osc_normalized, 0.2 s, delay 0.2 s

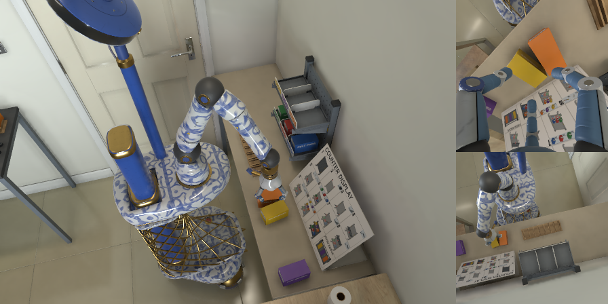R 341 -204 955, 4 0 -100, 97 26 4, 73, tips 0 -45 147, 39 22 146, -39 22 146. Base. Camera 43 -899 2217, 12 60 -79, 95 -29 -8

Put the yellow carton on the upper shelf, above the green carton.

[-0.018, -0.044, -0.132, -0.003, 0.010, -0.045, -0.03, 0.000, 0.000, 0.000, 0.000, 0.000, 0.000, 0.000, 0.000, 0.000, 0.000, 0.000, 0.000]
